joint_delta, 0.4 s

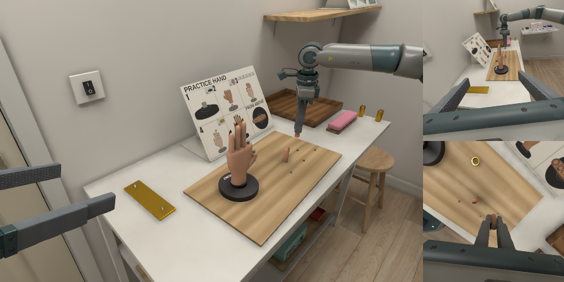R joints 111 64 -110 85 -81 89 -11, 608 -530 121, 1 0 -100, 51 -86 0, 16. L joints 54 42 -12 102 -70 85 -29, 610 210 311, 18 -92 -36, -98 -19 0, 128. Torso joints 579. Base. Camera 257 271 555, 61 -61 -51, -72 -70 -3

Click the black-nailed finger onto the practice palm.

R531475506513523531744484 L499500500500500500499500 T501 B500500500
